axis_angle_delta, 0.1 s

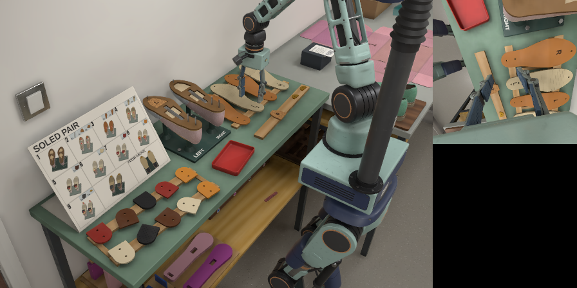R 450 -123 127, 1 1 -100, 100 9 1, 64. Base. Camera -279 1070 1006, 47 -63 -62, -80 -60 0

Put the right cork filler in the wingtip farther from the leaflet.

position: -3.8 -3.9 -2.8; rotation: -0.02 -0.01 1.00 1.0
base: 0.0 0.0 0.0
